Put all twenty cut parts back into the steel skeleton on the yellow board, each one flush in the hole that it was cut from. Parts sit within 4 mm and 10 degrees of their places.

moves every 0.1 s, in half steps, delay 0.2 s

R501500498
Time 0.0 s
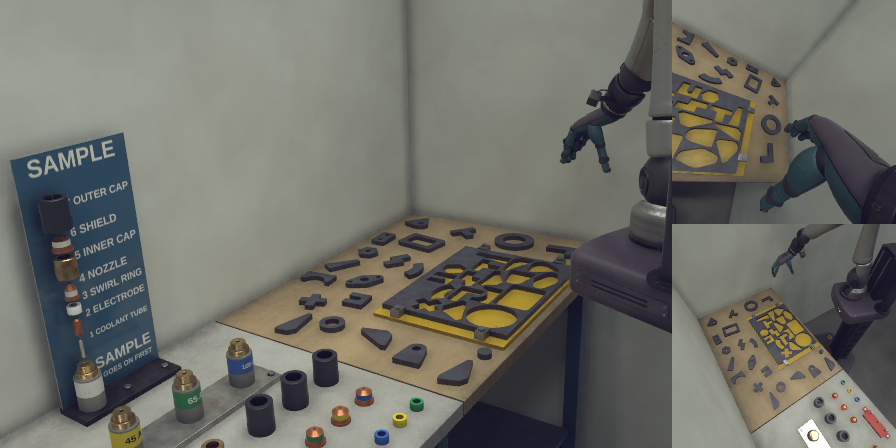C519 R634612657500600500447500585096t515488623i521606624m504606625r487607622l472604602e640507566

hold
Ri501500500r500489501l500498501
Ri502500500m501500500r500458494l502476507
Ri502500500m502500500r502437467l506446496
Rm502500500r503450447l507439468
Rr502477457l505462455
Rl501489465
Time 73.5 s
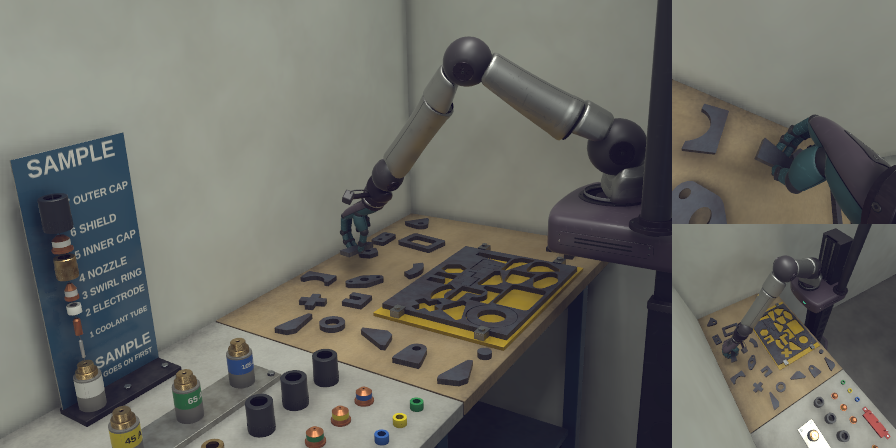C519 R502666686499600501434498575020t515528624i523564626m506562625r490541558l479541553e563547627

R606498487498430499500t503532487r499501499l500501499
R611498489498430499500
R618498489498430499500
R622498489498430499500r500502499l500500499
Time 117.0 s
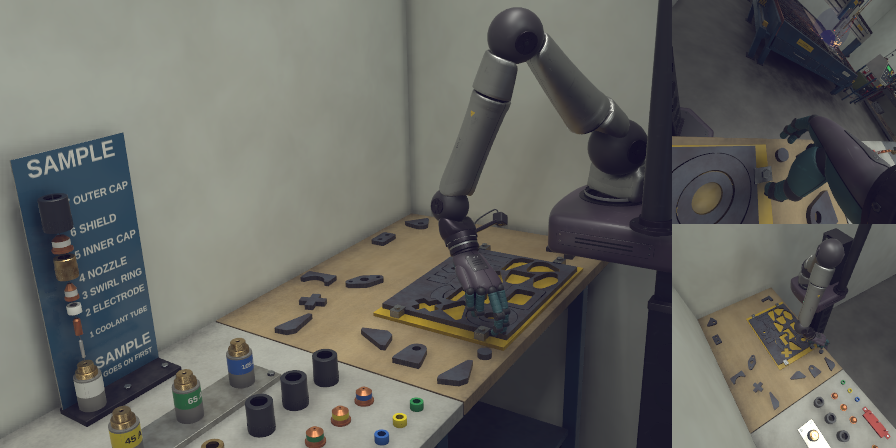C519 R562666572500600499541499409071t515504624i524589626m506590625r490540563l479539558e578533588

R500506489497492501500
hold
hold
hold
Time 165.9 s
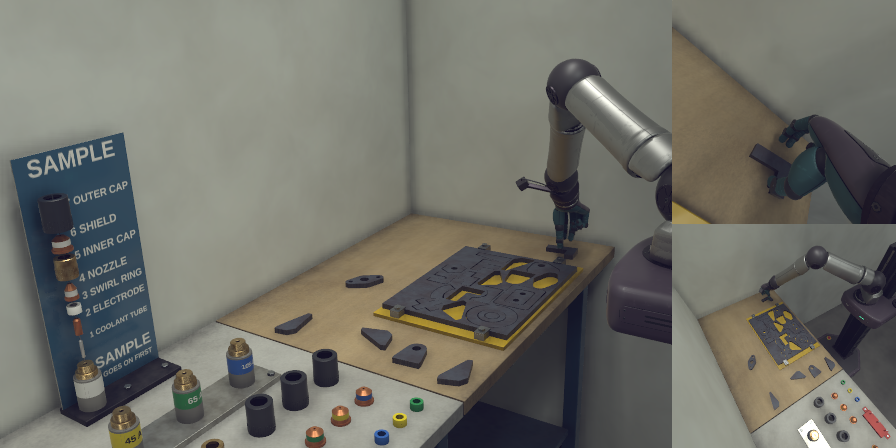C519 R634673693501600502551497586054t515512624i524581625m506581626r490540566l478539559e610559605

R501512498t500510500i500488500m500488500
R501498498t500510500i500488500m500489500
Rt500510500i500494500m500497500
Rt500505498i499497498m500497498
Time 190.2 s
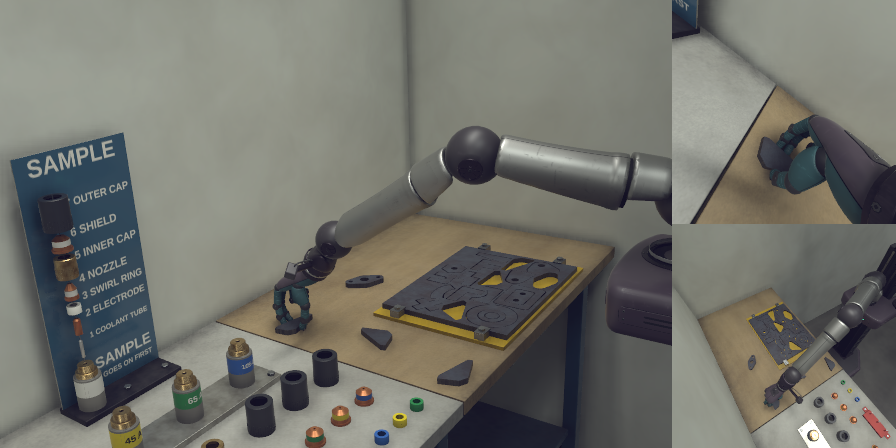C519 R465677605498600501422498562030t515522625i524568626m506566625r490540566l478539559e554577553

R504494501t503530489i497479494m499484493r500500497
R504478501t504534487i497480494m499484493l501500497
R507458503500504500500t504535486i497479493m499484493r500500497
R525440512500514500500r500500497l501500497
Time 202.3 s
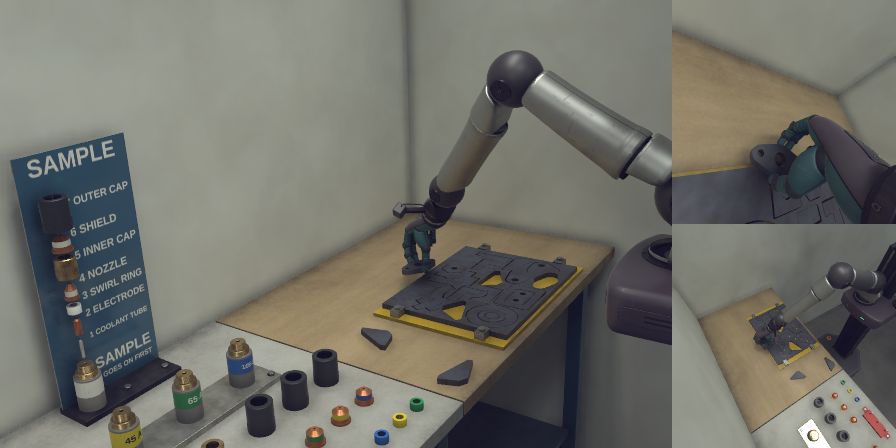C519 R540666652500600500462500593043t514516624i524574625m507574625r490542556l478541551e575550574

R660496469497476501500t503531492i499485497m499485495
R661494470499476502500
R661496470499478502500r500501500
R661496470500480500500t503529493
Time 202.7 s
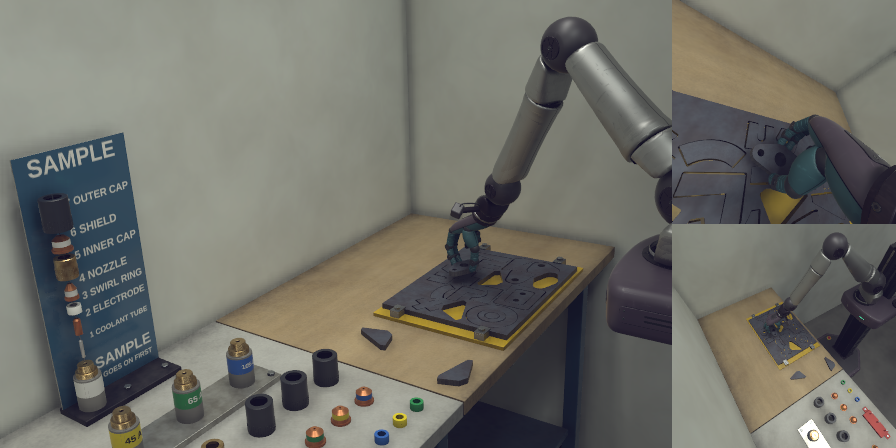C519 R566666647500600499449500586043t515516624i524574625m506574625r490543556l478542551e602538588

R660498469498482499500
R647500473498484499500
R627504476498486499500t502528493i498486497m500486496
R590514483498490499500
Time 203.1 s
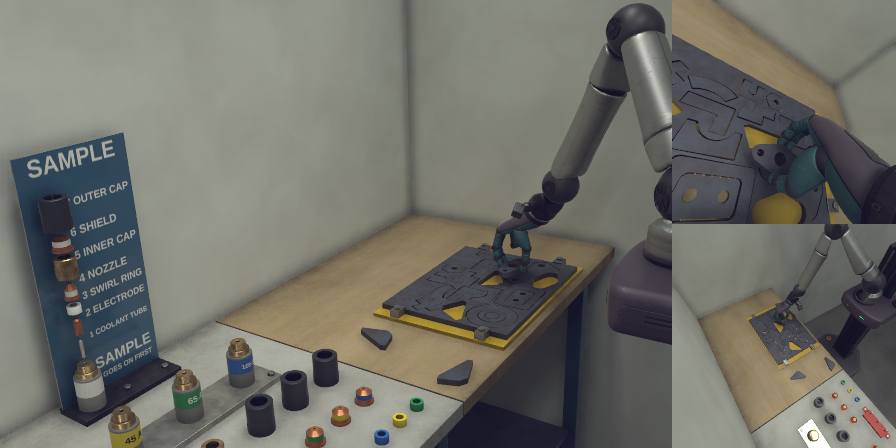C519 R593666642500600500439500579043t515516624i524574625m506574625r490543556l478542551e633534594

R556522489498492499500
R526520493
hold
hold
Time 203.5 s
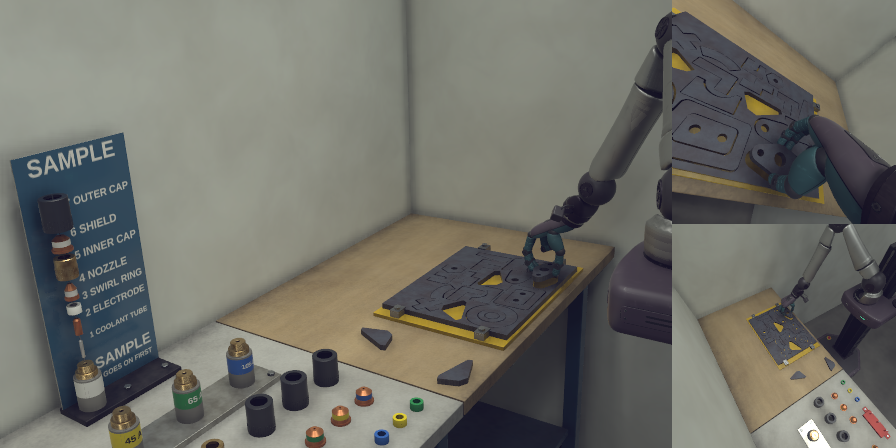C519 R608669639501600499434501575043t515516624i524574625m507574625r490543556l478542551e655537594

R501498498
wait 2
R499504497501502503500
R496510499501504503500
R497514497
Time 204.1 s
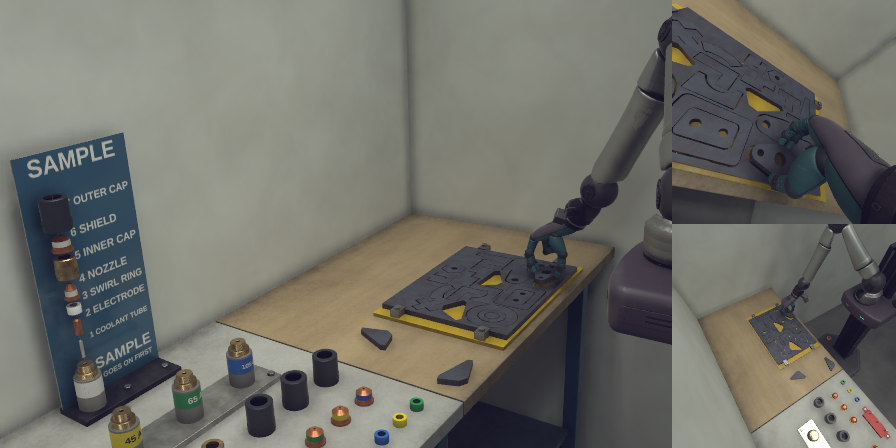C519 R609670639501600498433502575043t515516624i524574625m507574625r490543556l478542551e657539595

R498512499502502501500
Rt502527494
hold
hold
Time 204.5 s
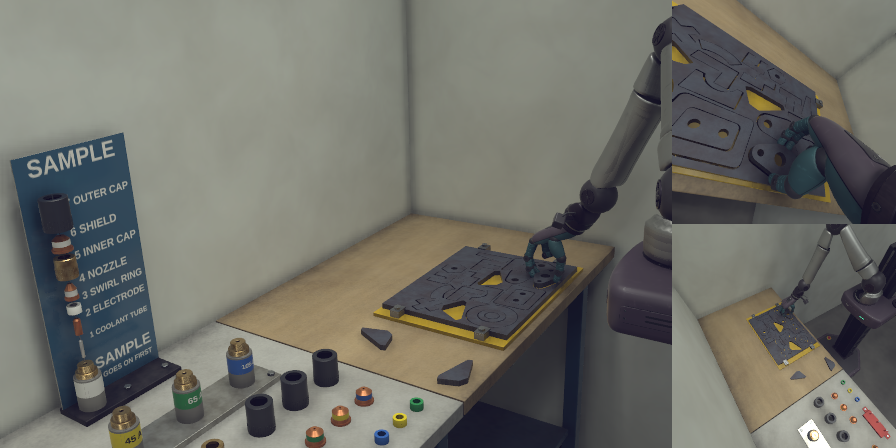C519 R608672639500600499435500576043t515516624i524574625m507574625r490543556l478542551e656540596

Rt501521496i498490498m500490497
Rt500507499i499497499m500497499
Rt500499500i500501500m500501500
R501494498t500497500i501503500m500503500
R501476498t500496500i500505500m500505500
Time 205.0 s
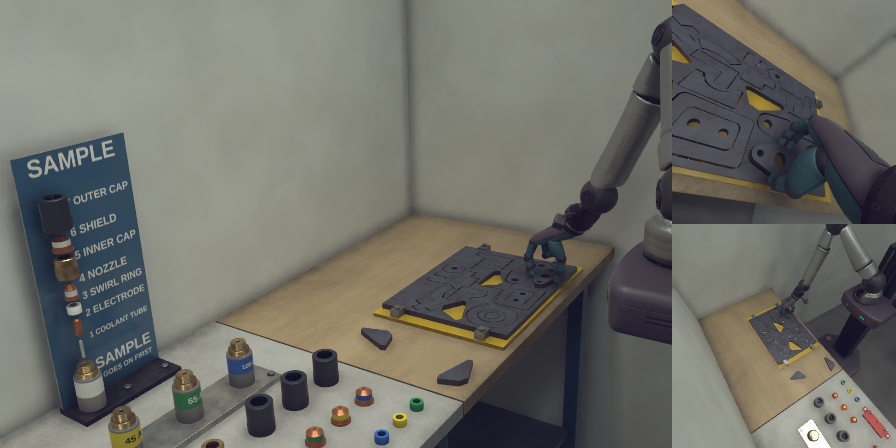C519 R608672639499600500435500576045t515515624i524574625m507574625r490543556l478542551e655540596

R501456498t500487500i500516500m500516500r500498503l500499504
R501458496t500486500i500517500m500517500r500499503l500499503
Rt500490500i500513500r500498507l501498506
Rr500500504l500500503
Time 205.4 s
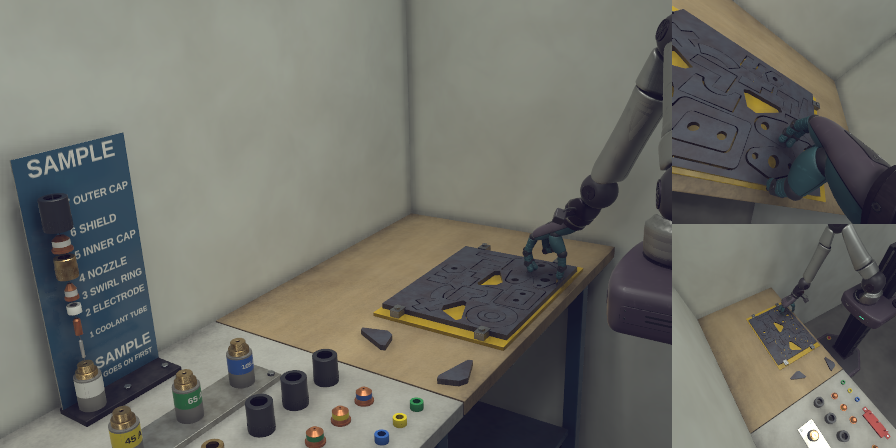C519 R608668639500600499435500576064t515506625i524585626m507585625r490542558l478541553e656538594

Rr500500504l500500503
Rr500500502l500500502
Rt500501500r500500502
R499488497500498500500
R499470497500494500500r500499501l501500501
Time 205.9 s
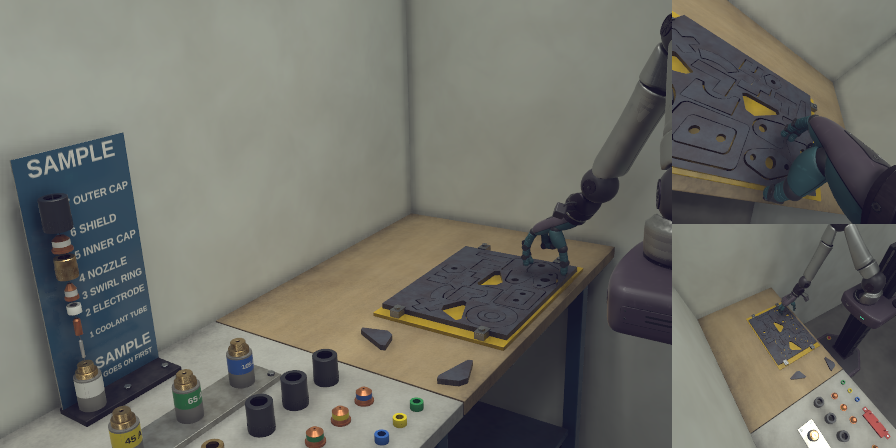C519 R609666639500600499435500576080t515499625i524594626m507594625r490541564l478540558e657536592

R486454480500488500500r500499501
R467450453500482500500
R439460419500476500500r500500501l500499501
R417478393502470501500
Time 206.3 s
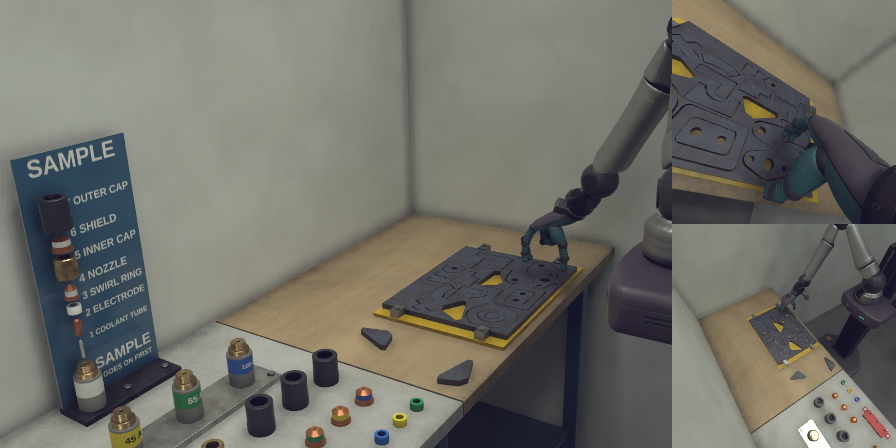C519 R608663639500600499433500574079t515500625i524594626m507594625r490541565l479540559e660535590

R404492376502468501500
R402498369500466500500
R401498368500466500500
R402498369500462500500
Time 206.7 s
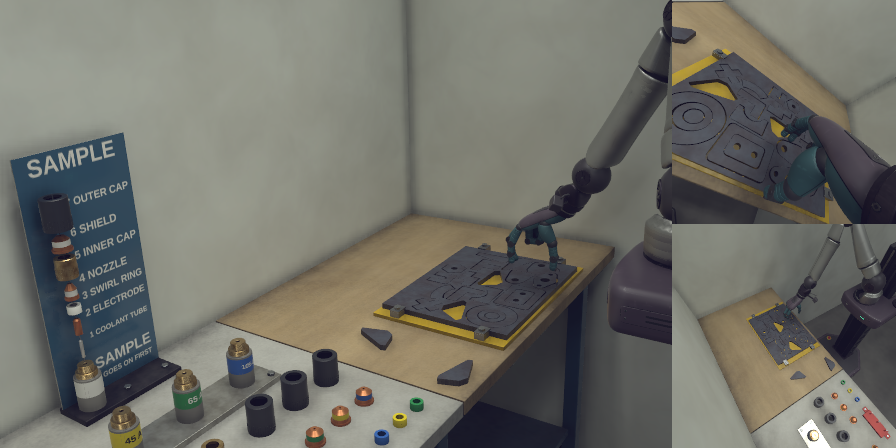C519 R596658623500600500422500562079t515500625i524594626m507594625r490541566l478539560e653528586

R404500371500460500500
R408500377499456502500
R414500384499454502500
R419498392499450502500
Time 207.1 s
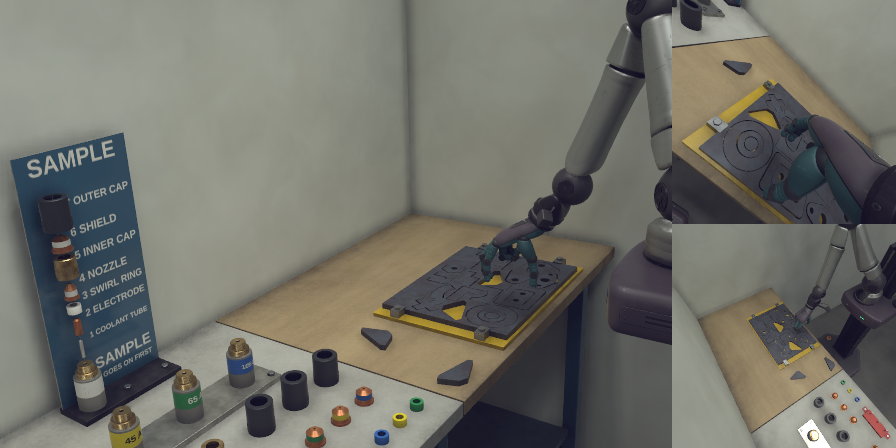C519 R581658604500600500412500547079t515500625i524594626m507594625r490541566l478539560e635524583

R424498396499446502500
R429498405499444502500
R434500410499440502500
R440500417499438502500
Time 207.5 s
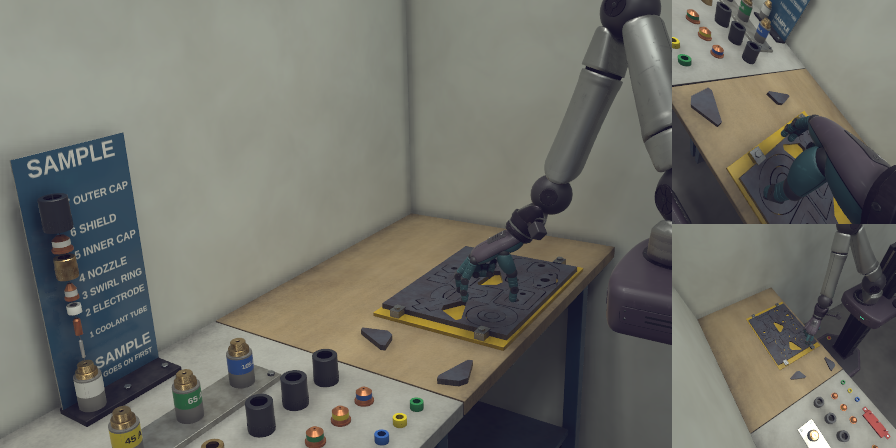C519 R564658582500600500401500517079t515500625i524594626m507594625r490541566l478539560e625525583

R446498428499444502500
R458498443499456502500
R472498461501470503500
R485498477
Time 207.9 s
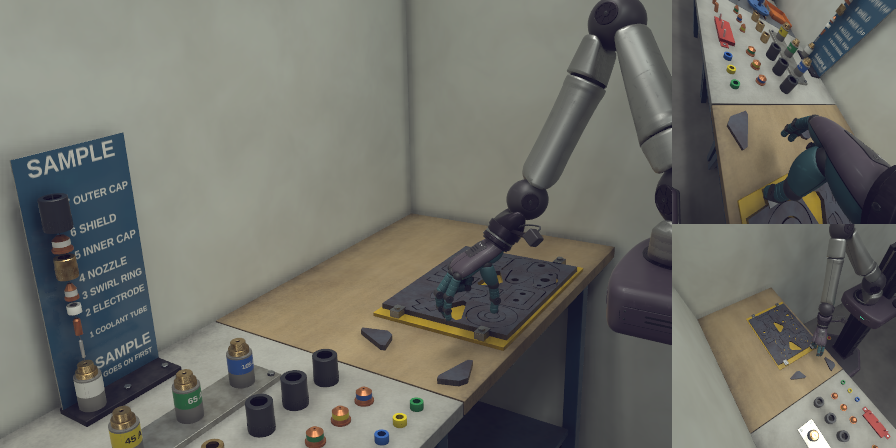C519 R553658568499600500402499481079t515500625i524594626m507594625r490541566l478539560e622531589

hold
hold
hold
hold
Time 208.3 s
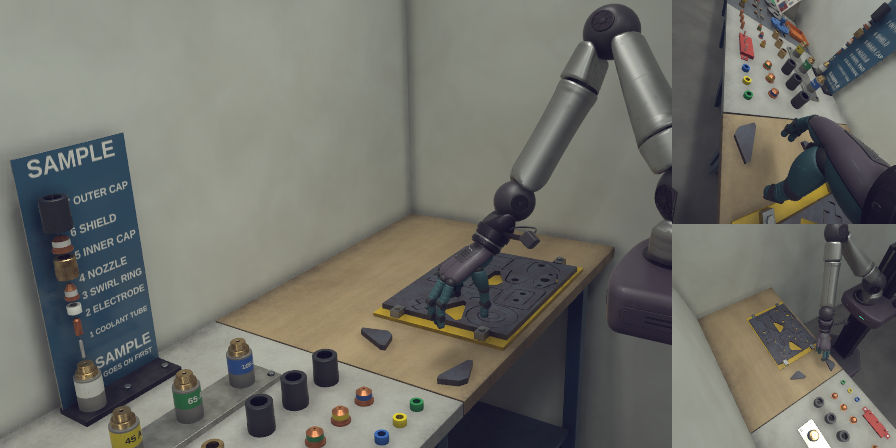C519 R549658563498600500405499468079t515500625i524594626m507594625r490541566l478539560e622534592

hold
R502500501
R504500501
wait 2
R503500499
hold
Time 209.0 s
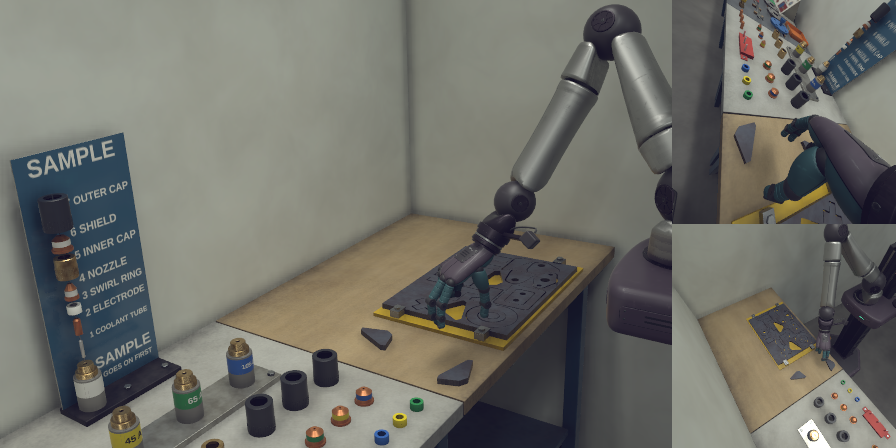C519 R549658563498600500405498469079t515500625i524594626m507594625r490541566l478539560e622534592

hold
B502498500
B506492500
B512483500
B518473500
R502500505498500499500 B524465500
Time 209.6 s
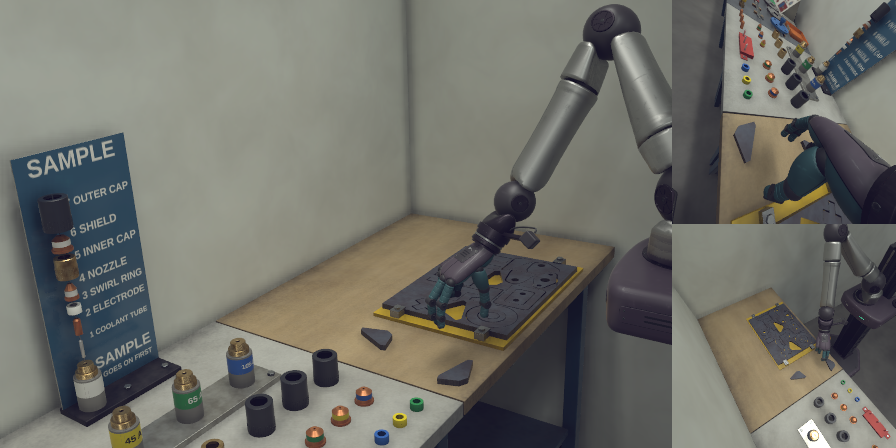C519 R549658563498600500405498469079t515500625i524594626m507594625r490541566l478539560e622534594

B529458500
B533452500
B537448500
B539445500
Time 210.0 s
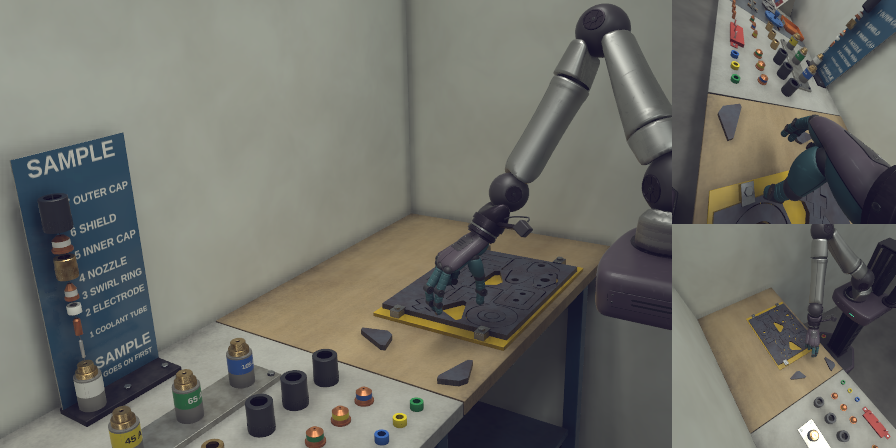C519 R549658581499600500405499469079t515500625i524594626m507594625r490541566l478539560e623535611

B540444500
B539443500
B538445500
B537448500
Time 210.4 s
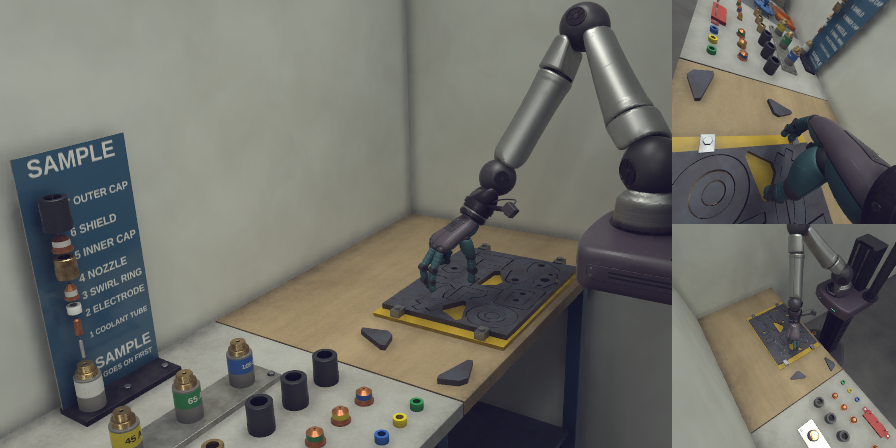C519 R550658609499600499405499469079t515500625i524594626m507594625r490541566l478539560e623535639

B534452500
B530457500
B524464500
B519473500
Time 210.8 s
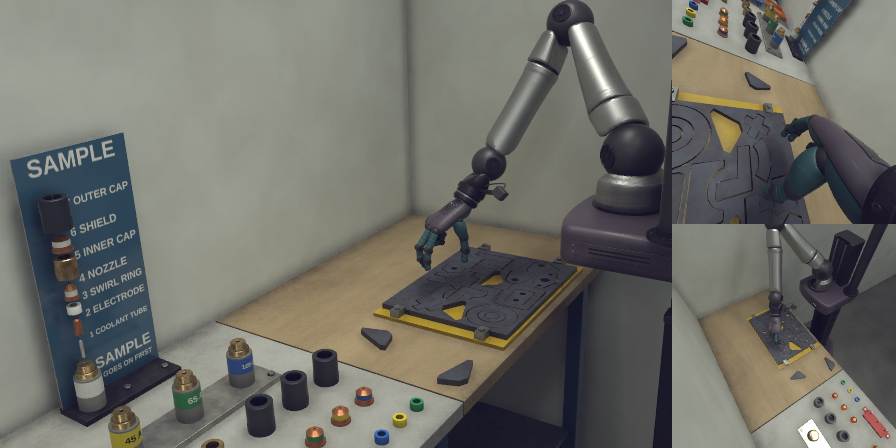C519 R550658636499600499405499469079t515500625i524594626m507594625r490541566l478539560e624535666

B513482501
B507491501
hold
hold
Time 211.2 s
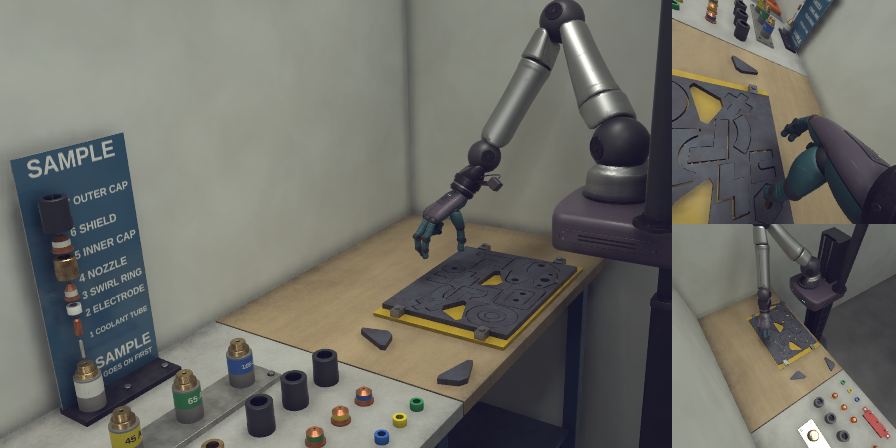C519 R551658651499600499405498469079t515500625i524594626m507594625r490541566l478539560e624535681

hold
hold
R499500497
R491498484
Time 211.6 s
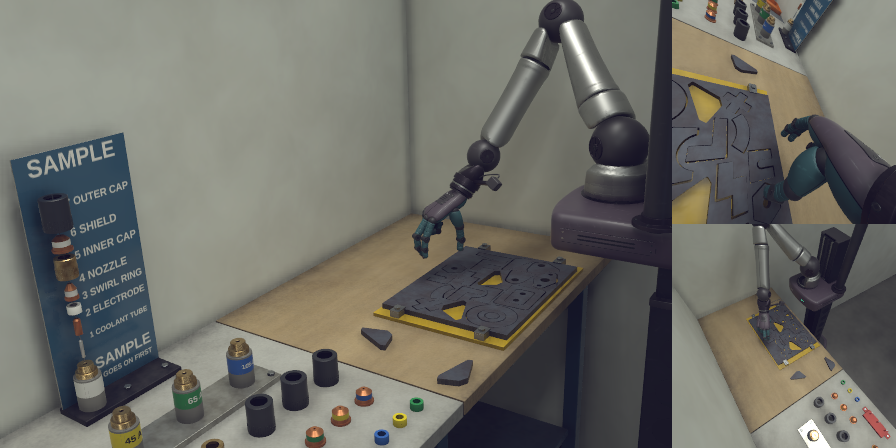C519 R551658651499600499405499468079t515500625i524594626m507594625r490541566l478539560e624535681

R479498464
R463500434
R447500409
R432498386
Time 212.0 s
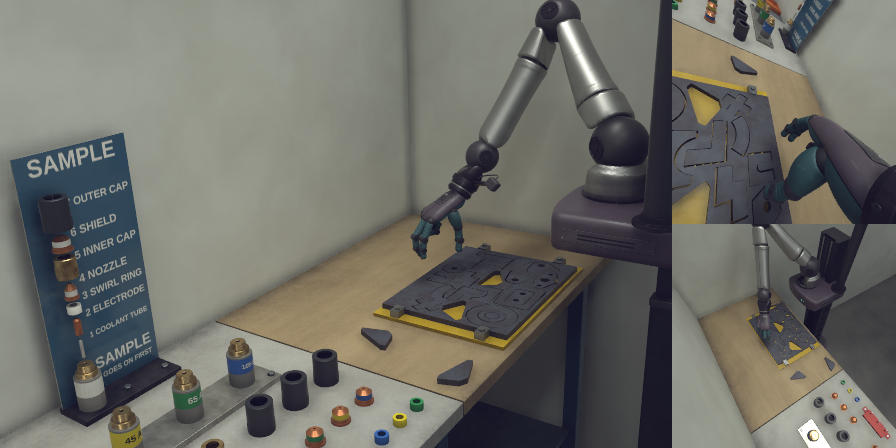C519 R549658649499600499405499469079t515500625i524594626m507594625r490541566l478539560e620533679

R422498374
R417498363
R417498359
R415496358
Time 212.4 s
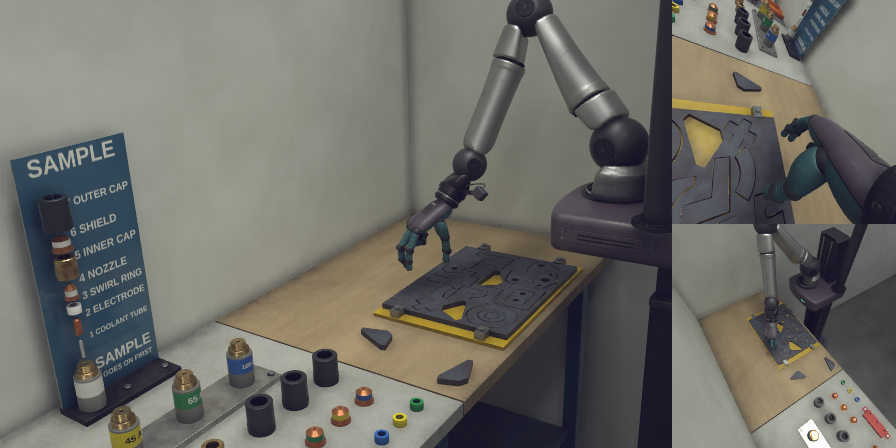C519 R540658635499600499405499468079t515500625i524594626m507594625r490541566l478539560e600528662

R415498358
R416504361500502500500
R422516368
R440542394
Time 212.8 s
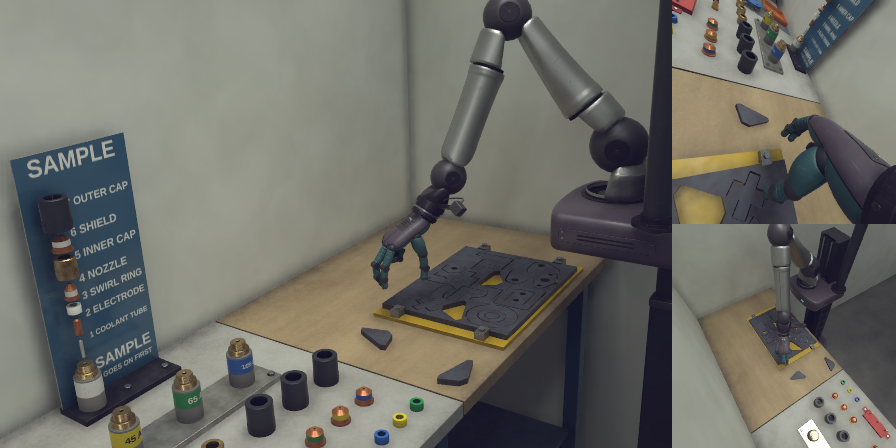C519 R525658612499600499405499469079t515500625i524594626m507594625r490541566l478539560e584528638

R460566425
R481574461
R492562482
R500538496
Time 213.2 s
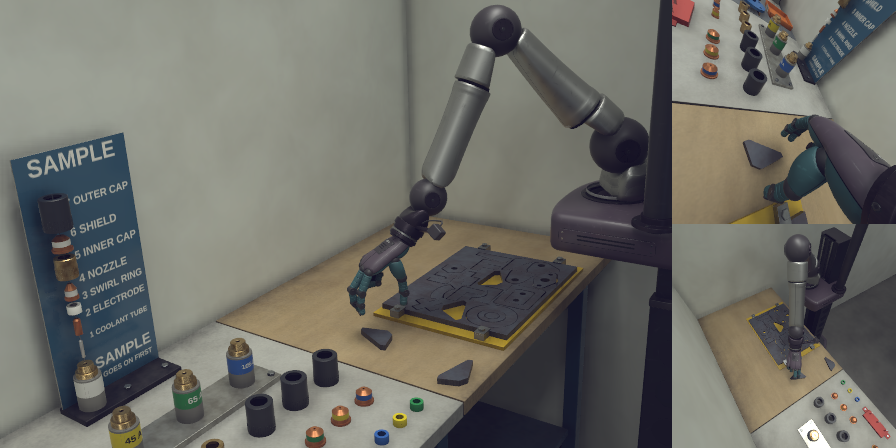C519 R511664590500600499405499470079t515500625i524594626m507594625r490541566l478539560e574534618

hold
hold
hold
hold
